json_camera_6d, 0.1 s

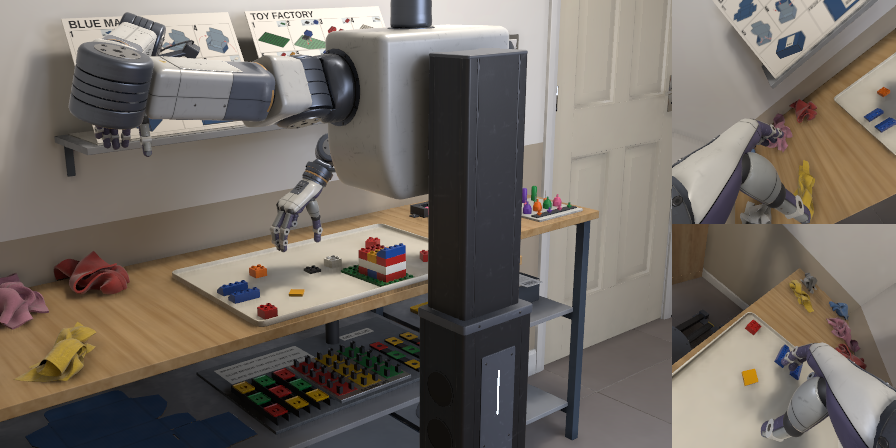R -82 39 1886, 1 96 28, -79 18 -59, 84, tips 14 -3 124, 23 96 125, 6 96 125, -10 40 66, -22 39 59. L -368 -143 1515, 2 96 27, 59 20 -78, 96, tips 15 12 123, 21 -106 124, 4 -106 125, -13 -107 122, -28 -104 102. Base. Camera 658, -3 -96 -27
{"right": {"position": [-0.082, 0.039, 1.886], "rotation": [0.617, 0.208, -0.759, -0.787, 0.180, -0.590], "gripper": 0.084, "thumb": [0.014, -0.003, 0.124], "index": [0.023, 0.096, 0.125], "middle": [0.006, 0.096, 0.125], "ring": [-0.010, 0.040, 0.066], "little": [-0.022, 0.039, 0.059]}, "left": {"position": [-0.368, -0.143, 1.515], "rotation": [0.808, -0.176, 0.562, 0.588, 0.202, -0.783], "gripper": 0.096, "thumb": [0.015, 0.012, 0.123], "index": [0.021, -0.106, 0.124], "middle": [0.004, -0.106, 0.125], "ring": [-0.013, -0.107, 0.122], "little": [-0.028, -0.104, 0.102]}, "base": [0.000, 0.000, 0.000]}

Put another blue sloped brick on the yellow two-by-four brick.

{"right": {"position": [-0.135, 0.044, 1.879], "rotation": [0.609, 0.210, -0.765, -0.793, 0.178, -0.582], "gripper": 0.084, "thumb": [0.015, -0.003, 0.124], "index": [0.023, 0.096, 0.125], "middle": [0.006, 0.096, 0.125], "ring": [-0.010, 0.040, 0.066], "little": [-0.021, 0.040, 0.059]}, "left": {"position": [-0.368, -0.143, 1.515], "rotation": [0.808, -0.178, 0.561, 0.588, 0.203, -0.783], "gripper": 0.096, "thumb": [0.015, 0.012, 0.123], "index": [0.021, -0.106, 0.124], "middle": [0.004, -0.106, 0.125], "ring": [-0.013, -0.107, 0.122], "little": [-0.028, -0.104, 0.102]}, "base": [0.000, 0.000, 0.000]}
